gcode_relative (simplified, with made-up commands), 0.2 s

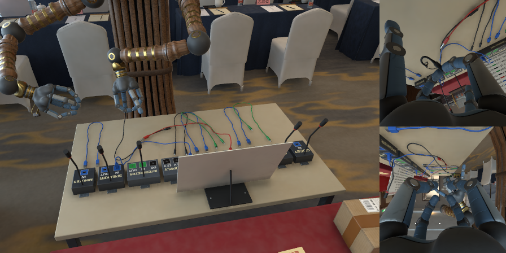R 536 -364 222, -1 87 -49, -71 34 62, 38, tips 0 -29 179, 29 0 179, 0 28 179, -28 0 179. L 513 -102 147, 45 18 -88, -38 92 -1, 4, tips 0 11 162, 126 0 173, -1 -13 162, -121 0 176. Base. Camera 1773 -47 965, -79 15 -60, 19 98 0

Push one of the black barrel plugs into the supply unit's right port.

T1 G91 G1 X0.0 Y0.0 Z0.0 A0.0 B0.0 C0.0 S38.0
T2 G91 G1 X0.6 Y0.8 Z17.3 A2.7 B-6.9 C0.0 S0.0
